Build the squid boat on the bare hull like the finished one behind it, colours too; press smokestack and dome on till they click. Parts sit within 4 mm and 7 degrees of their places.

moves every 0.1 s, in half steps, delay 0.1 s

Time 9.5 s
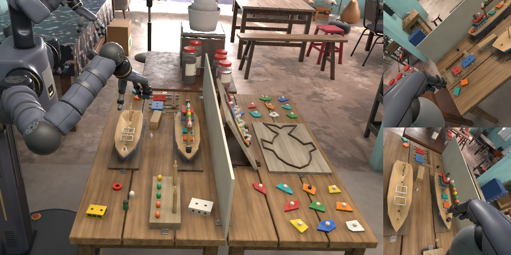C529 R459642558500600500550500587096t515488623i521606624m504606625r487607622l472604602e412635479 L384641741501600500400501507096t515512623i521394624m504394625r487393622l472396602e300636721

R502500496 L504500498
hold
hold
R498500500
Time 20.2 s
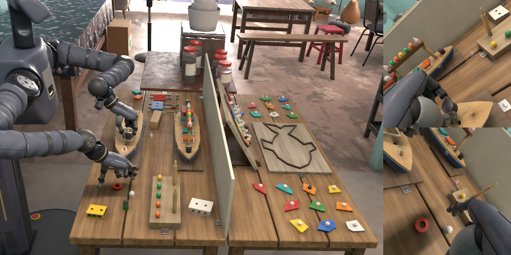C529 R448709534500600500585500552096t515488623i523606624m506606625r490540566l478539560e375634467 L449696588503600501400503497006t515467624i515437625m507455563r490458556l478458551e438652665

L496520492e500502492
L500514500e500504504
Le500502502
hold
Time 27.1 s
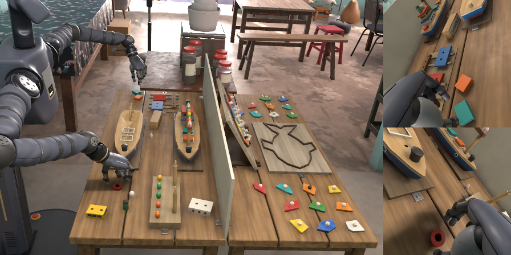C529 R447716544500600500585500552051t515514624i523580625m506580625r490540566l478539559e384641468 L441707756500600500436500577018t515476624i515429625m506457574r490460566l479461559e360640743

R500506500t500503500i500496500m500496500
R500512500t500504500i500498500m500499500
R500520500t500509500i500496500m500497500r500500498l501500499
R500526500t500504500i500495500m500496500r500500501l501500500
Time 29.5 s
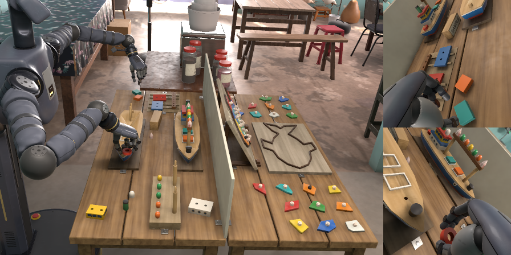C529 R452698570500600500585500552022t517529624i523562624m507569626r491540558l479540553e406654477 L441707756500600500436500577018t515476624i515429625m506457574r490460566l479461559e360640743

R480480602e598538592
R476480598t499514496r499501499l500501499e590528598
R478480596
R484478594
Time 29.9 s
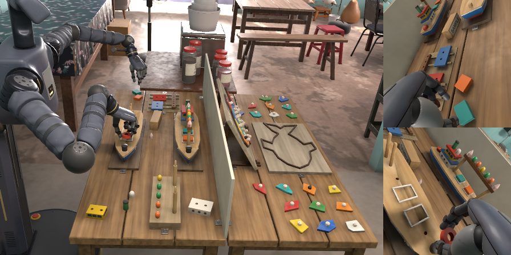C529 R448693593500600500585500552022t517529624i523562624m507569626r490541557l478541551e428662497 L441707756500600500436500577018t515476624i515429625m506457574r490460566l479461559e360640743

R492478596i500499499m499488495r500501499
R496480598
R498480600
R500478600
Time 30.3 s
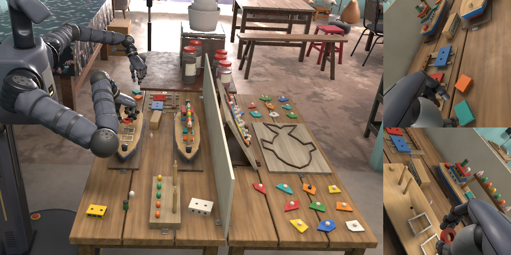C529 R446688617500600499585500552021t516529624i524561624m506568625r490542556l478542551e444664529 L441707756500600500436500577018t515476624i515429625m506457574r490460566l479461559e360640743

R500478600e528476601
R498478600e524454598
R498478598e516452594
R498480598e504468596
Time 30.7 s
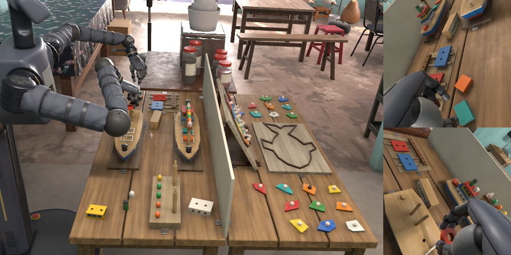C529 R446684637500600499585500552021t516529624i524561624m506568625r490542556l478542551e448659546 L441707756500600500436500577018t515476624i515429625m506457574r490460566l479461559e360640743

R500480598e496472596
R500482598e496450584
R498498592t498514496i500500501m500488495r500501500e493430574
R498518580e489434564
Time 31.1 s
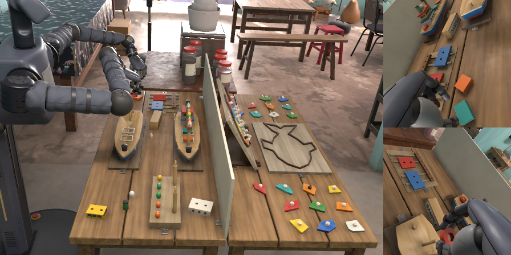C529 R446680658500600499585501552021t516529624i524561624m506568625r490542556l478542551e448649567 L441707756500600500436500577018t515476624i515429625m506457574r490460566l479461559e360640743

R501548550e491480536
R502570520e494524512
R502576502e496548498
R500568498e494552498
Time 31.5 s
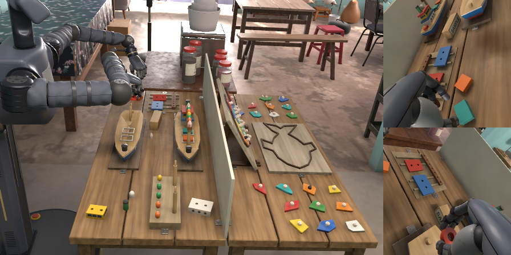C529 R446692668500600499585500552022t516529624i524562625m506568625r490543556l478542551e446644577 L441707757500600500436500577018t515476624i515429625m506457574r490460566l479461559e360640743

R500548498
R500528500
R500512500
hold
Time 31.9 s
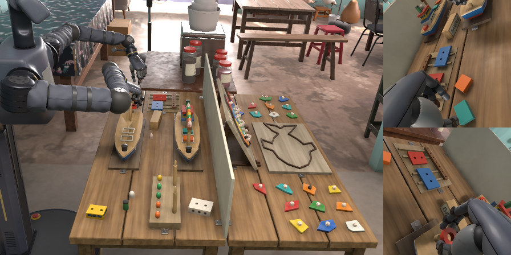C529 R446701668500600500585500552022t516529624i524562625m506568625r490543556l478542551e445652576 L441707757500600500436500577018t515476624i515429625m506457574r490460566l479461559e360640743

hold
hold
R498500500
R498502502498500498500
R496504506496500496500
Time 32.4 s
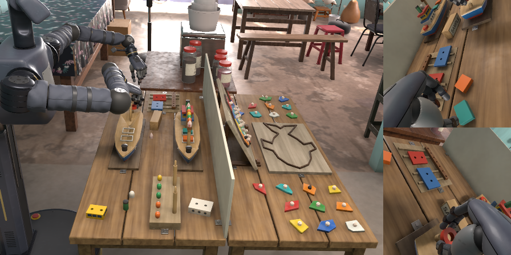C529 R446701668500600500585500552022t516529624i524562625m506568625r490543556l478542551e445652576 L441707756500600500436500577018t515476624i515429625m506457574r490460566l479461559e360640743

R496504506496500496500
R496506504
R500508502500500498500e496512504
R500508500e496522498
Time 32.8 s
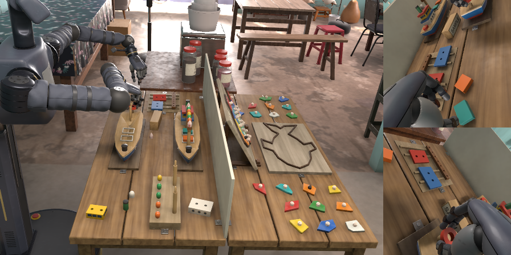C529 R445703669503600497585499552022t516529624i524562625m506568625r490543556l478542551e444653579 L441707757500600500436500577018t515476624i515429625m506457574r490460566l479461559e360640743

R500508500t497513496m500487495e494524502
R500510500e496518500
R500510500e498508500
R500508498i499496498m500488495e498506500
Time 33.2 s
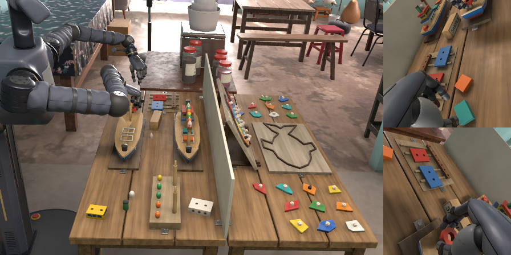C529 R445705669503600497585499552022t514528624i524562625m506568625r490543556l478542551e443657579 L441707756500600500436500577018t515476624i515429625m506457574r490460566l479461559e360640743

R500508498
R500508498
Rt500514497i500498500
hold
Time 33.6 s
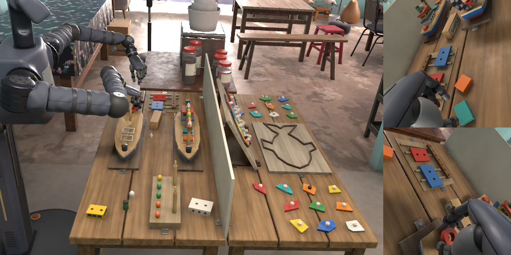C529 R445706669503600498585498552021t514528624i523560624m506568624r490543556l478542551e443657578 L441707756500600500436500577018t515476624i515429625m506457574r490460566l479461559e360640743

hold
hold
R500502498
R500494498
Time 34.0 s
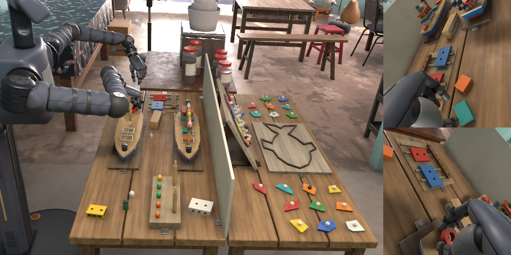C529 R445706669503600498585499552012t514534623i523559624m506562622r490543556l478542551e443658578 L441707756500600500436500577018t515476624i515429625m506457574r490460566l479461559e360640743

R502484500t502510497i499496499m500497501
R502482500t502505498i499497499
R500484500t501500500i500499500m500502502
R498488500t500499501i500499500m500500501r500500501l500500501
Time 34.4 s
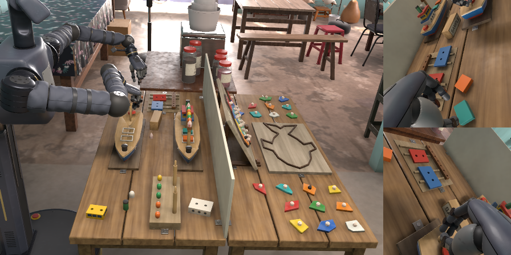C529 R445703669503600498585499552000t516543620i522556623m506557622r490543556l478542551e443656578 L441707756500600500436500577018t515476624i515429625m506457574r490460566l479461559e360640743

Rt499494504i501501502m500501503r500497510l501498509
R500498500
Rt500498503i501499502m500498502
Rt500503501i500496500m500496500
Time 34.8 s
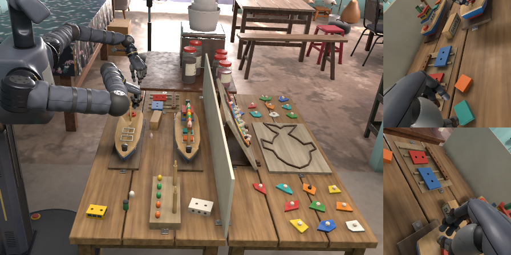C529 R445702669503600498585499552006t515537624i523557625m506558625r490540565l479539559e443656579 L441707756500600500436500577018t515476624i515429625m506457574r490460566l479461559e360640743

Rt500505500i500494500m500495500
Rt500505500i500495500m500495500 Lt500501500i500499500
Rt500505498i500498499m500498499l500500499 Lt500506501i500493501m500499507
Rt501511496i499495497m500495497r500500498l500500498 Lt500517502i502483502m499492527
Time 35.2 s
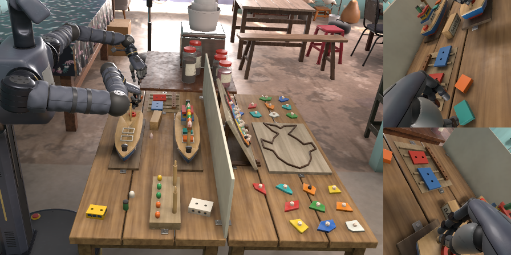C529 R445702669503600498585499552000t515541625i524552626m506552626r490540566l479539560e443656579 L441707756500600500436500577019t515477624i515429626m506457574r490460566l479461559e360640743

Rt502517493i498492496m500493496r500500497l500500497 Lt500528500i505473500m498467545
Rt502517494m500493497r500500497 Lt500529498i507474498m500445542
Rm499493497r500500497l501500497 Lm501450522
Rr500500497 Li504493498m501468504
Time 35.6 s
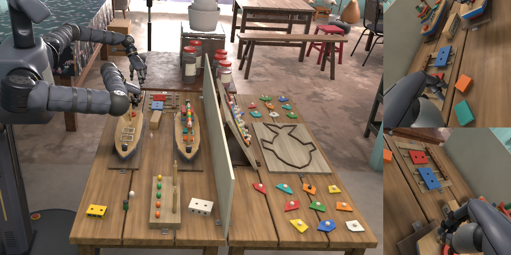C529 R445702669503600498585499552000t515545623i524551625m507552625r490540563l479540557e443656579 L441707756500600500436500577085t515507624i521398625m505415625r490460566l479461559e360640743

Rt502514494m499494497r500500497l501501498 Lm501486499
Rm499494497r500500497l500500498
Rt501511494i498493497m499495497l500500498 Li500499500
Rt500502498i499498499m500499499r500501497l500500498
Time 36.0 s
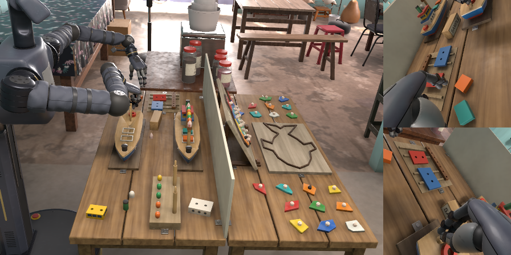C529 R445702669503600498585499552000t515546623i524551625m505551625r490540559l479540554e443656579 L441707756500600500436500577096t515512623i524394624m506394625r490460566l479461559e360640743

R500498498t500499499i500501500m500502500r500501498 Lt500488501i500512501m500508500
R500496494500498500500t500489501i501510502m500511502r500500502l500500502 L500504498t500484501i500512501m500512500
R502494490500494500500t500476502i502520502m501522502r500499506l500499506 L500510498t500486501i500513500m500512500
R502490486502492502500t500473501i500522500m501523501 L500512498t500488500i500511500m500512500
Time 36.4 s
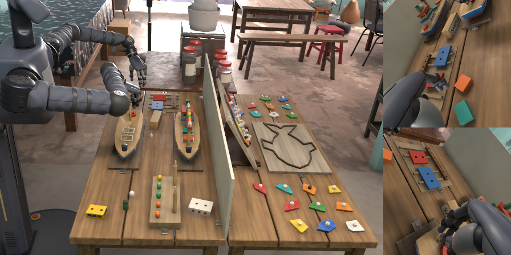C529 R445701669503600497585499553004t515539623i525557626m505558626r491540559l479540554e444656578 L441708756500600500436500577080t515499624i524406625m506403625r490460566l479461559e360640743

R502486482502490502500i499517499 L502514500t500494500i500512500m500512500
R506484478502488502500r500500502l500500502 L500518498t500494500i500505500m500511500
R506486476502486502500i499503500 L500520498t500496500i500504500m500505500
R504494476502488502500t500500501m500500499r500500502 L500516500t500498500i500501500m500500499
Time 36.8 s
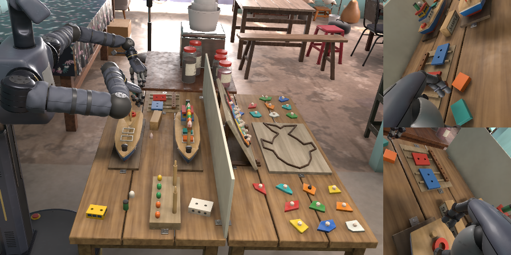C529 R446698664502600499580499560047t515516624i524578626m506578626r491539564l479539559e446655572 L441712756500600500436500577058t515490624i524417625m506417625r490460566l479461559e361641743

R504500478502490502500 L500512500t501493500i500505500m500502500r500499499l500500499
R502506484500492502500t500501500r499501501 L500510500t500499500i500501500m500501500r500499500l501500500
R502508490500494502500 L500508500t500494500i500504500m500505500r500500499l500500499
R502510496 Lt500502500i500498500m500500501r500500501l500500501
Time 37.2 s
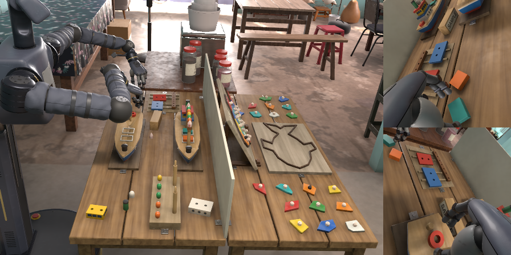C529 R447699660501600500575499566046t515517625i524578626m506577625r490540566l478539560e448655565 L441714756500600500436500577051t515486625i524420625m506419625r490459566l479461559e362641743

R500510500 Lm500499500
L500498498
Lt500502500
hold
hold
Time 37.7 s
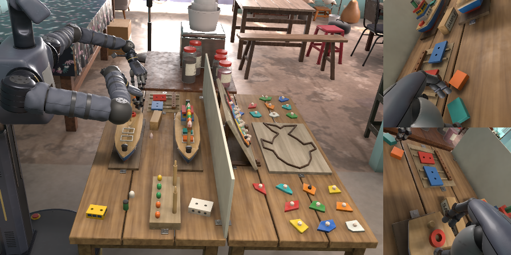C529 R447700660500600500575500566046t515517624i524578626m506577625r490540566l478539560e447656565 L441715756500600500436500577054t515487625i524419625m506418625r490459566l478461560e362641743

R500504498t500501500i500499499m500499500
R500512498
R500520498i500499500
R502524498t500504500i500496500m500496500
R500522498t500504500m500495500
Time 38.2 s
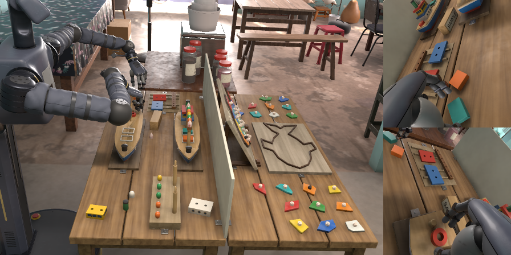C529 R447703660500600500575500566044t515517624i524577625m506577625r490540566l478539560e447658564 L441714756500600500436500577054t515488625i524419625m506418625r490459566l478461560e362641743

R500514500t500504500i500495500
R500506500t500504500i500496500m500496500
Ri500496500m500496500
Rt500504500i500495500m500496500
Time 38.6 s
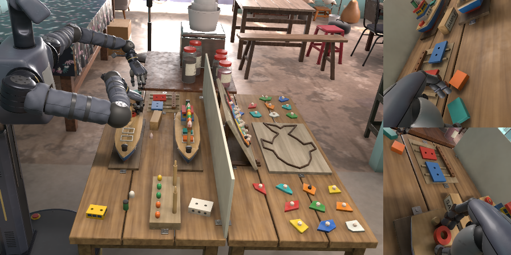C529 R447706660500600500575500566034t515522624i524571625m506571625r490540566l478539560e447660564 L441714756500600500436500577054t515488625i524419625m506418625r490459566l478461560e362641743

Rt500504500i500496500m500496500
Rt500501500i500495500m500496500
Rt500502500i500499500m500499500
R500494500t501509498i499497499m500497499r500500498l501500499
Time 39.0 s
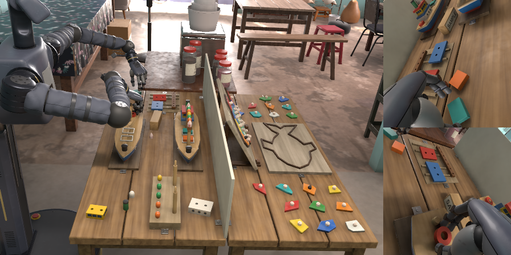C529 R447706660500600500575500566028t515524625i524567625m506567625r490540566l478539560e447660564 L441714756500600500436500577054t515488625i524419625m506418625r490459566l478461560e362641743

R500484502t501517496i499495498m500495498r500500497l501500497
R498468510t501518495i499493498m500493497e504476512
R496460520i499491498m500491497r500500497l501500497
R495472532m500490496r500500497
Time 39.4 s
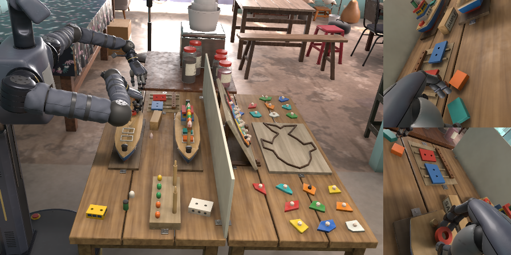C529 R447701661500600500575500566024t515527624i524566625m506568625r490540563l479539557e447656566 L441714756500600500436500577054t515488625i524419625m506418625r490459566l478461560e362641743

R495492538l501500498
R496508524r500501497l500500498
R498514508
R502510498r500501497l500500498
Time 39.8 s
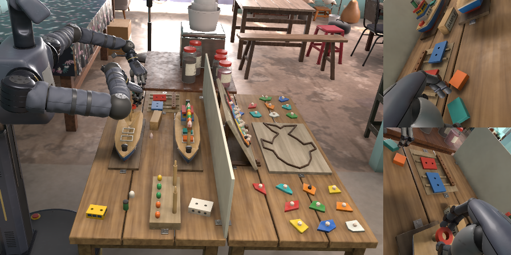C529 R446700668500600500575500566024t515527624i524565625m506567625r490540560l479539555e446656572 L441715756500600500436500577054t515488625i524419625m506418625r490459566l478461560e362641743

R500504498
hold
Rr500501498l500501499
hold
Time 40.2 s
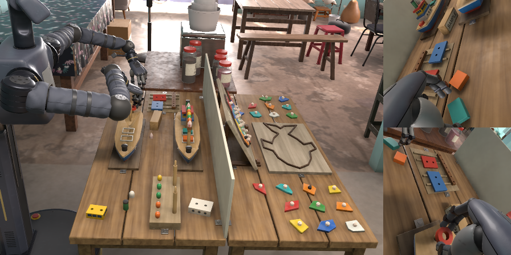C529 R446701668500600500575500566024t515527624i524565625m506567625r490541558l479539553e446656572 L441714756500600500436500577054t515488625i524419625m506418625r490459566l478461560e362641743

R500502500
R498506502500500498500r500502499l500501499
R498508504
R498510502500500498500
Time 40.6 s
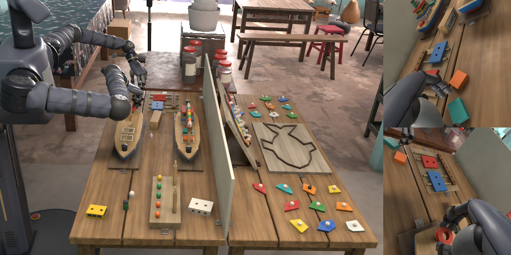C529 R446702668501600500575499566024t515527624i524565625m506567625r490542556l478541552e446657572 L441714756500600500436500577054t515488625i524419625m506418625r490459566l478461560e362641743

R498510500
R498510500
R500510500
R500510500
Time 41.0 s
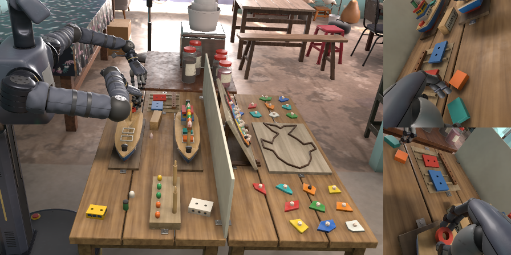C529 R445704668502600500575499566024t515527624i524565625m506567625r490543556l478541551e445658572 L441715756500600500436500577054t515488625i524419625m506418625r490459566l478461560e362641743

R500510498
R500510498
hold
hold
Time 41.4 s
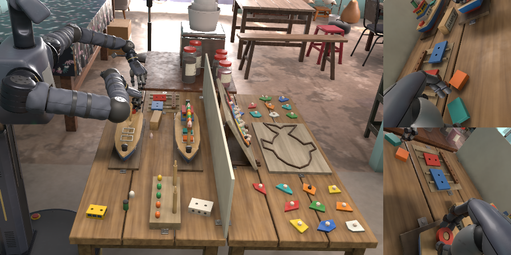C529 R445706668502600500575499566023t516527624i524564625m506567625r490543556l478541551e445659572 L441715756500600500436500577054t515488625i524419625m506418625r490459566l478461560e362641743

hold
Rt500508498i499497499m500495498 L500506500t500497500i500502500m500501500
R502500498t501500500i500500501m500499500 L500512500t500491499i500504500m500504500r500500498l500500498
Rt500498500i500501500m500501500 L500520498t500497500i500502500m500501500r500500499l501500500
